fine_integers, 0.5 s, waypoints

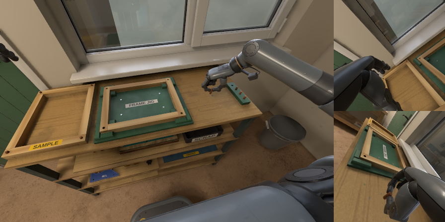R 532 -331 75, 3 4 -100, 47 88 5, 0, tips 17 35 107, 25 55 108, 6 45 63, -13 42 57. L 511 327 305, 0 0 -100, -100 0 0, 96, tips 17 13 122, 29 -106 123, 6 -107 125, -18 -107 121. Base. Head -14 50. Camera 125 -19 488, 62 -15 -77, -24 -97 0
53163,-33130,7548,7512,30327,684,0,1688,3495,10690,2470,5527,10830,560,4514,6348,-1348,4209,5709,51110,32663,30539,22213,-22195,-11,9600,1692,1270,12194,2906,-10600,12348,560,-10691,12459,-1799,-10702,12099,0,0,0,-2431,8736

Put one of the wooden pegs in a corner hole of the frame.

48545,-21488,7495,6599,30604,755,46,1832,4019,10469,2478,5097,10591,560,4516,6338,-1326,4133,5773,51121,32667,30531,22213,-22203,4,9600,1692,1270,12194,2906,-10600,12348,560,-10691,12459,-1799,-10702,12099,-2,0,0,-2423,8733
